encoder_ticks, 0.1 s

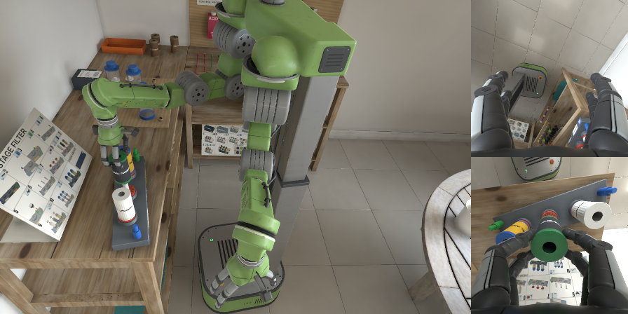R joints -26 2 84 24 56 -143 6, 507 12 233, 0 0 -100, 23 97 0, 40, tips 19 -28 146, 18 28 146, -18 27 146, -18 -28 146. L joints 73 -43 96 65 105 165 -136, 180 511 222, 0 0 -100, 98 20 0, 126, tips 18 74 147, 18 -74 147, -18 -74 147, -18 74 147. Torso joints 832. Base. Camera 324 814 965, -20 -70 -68, -98 21 8
1751,2071,3002,2324,2686,422,2115,40,19,-28,146,18,28,146,-18,27,146,-18,-28,146,2874,1561,3135,2792,3244,3923,497,126,18,74,147,18,-74,147,-18,-74,147,-18,74,147,832,0,0,2048

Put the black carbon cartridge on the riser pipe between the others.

1750,2066,2992,2334,2677,434,2105,25,19,-17,143,18,10,140,-17,10,142,-18,-9,140,2874,1563,3135,2791,3244,3923,497,126,18,74,147,18,-74,147,-18,-74,147,-18,74,147,832,0,0,2048
